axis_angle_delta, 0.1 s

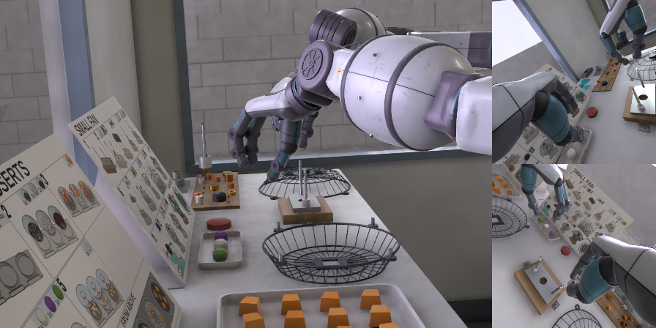R 676 -132 148, 1 -1 -100, 87 49 0, 2, tips 22 42 153, 24 73 155, 9 55 81. L 743 97 147, 25 -24 -94, -69 64 -35, 40, tips 22 -28 153, 30 -88 154, 6 -88 154. Base. Camera 707 1263 386, 5 -98 -20, -100 -4 -5

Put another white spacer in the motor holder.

right position: -0.8 0.8 -1.3; rotation: 0.34 0.68 0.65 0.7; gripper: 0.0; thumb: 0.0 0.4 -0.1; index: 0.1 -0.5 -0.1; middle: 0.0 0.0 0.1
left position: 0.0 0.0 0.0; gripper: 4.0; thumb: 0.0 0.0 0.0; index: 0.0 0.1 0.0; middle: 0.0 0.1 0.0
base: 0.0 0.0 0.0
